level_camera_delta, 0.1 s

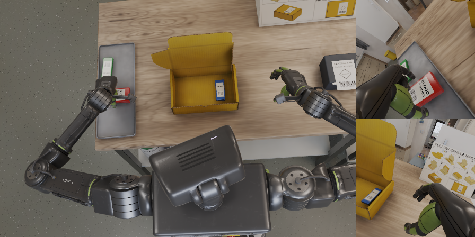R 215 1179 501, -34 93 12, 0 -12 99, 63, tips 15 8 124, 24 85 125, 6 86 126, -10 41 65, -21 39 60. L -375 1284 547, -12 99 0, 2 0 -100, 54, tips 15 0 124, 15 -94 125, 7 -44 74, -10 -40 66, -22 -39 59. Base. Camera 2179, -9 94 32, 100 10 0

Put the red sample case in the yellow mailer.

R500500500500500500499t500501500m500500500r500500500l500500500 L500510500500500500499t500500500m500500500r500500500l500500500 B500500500
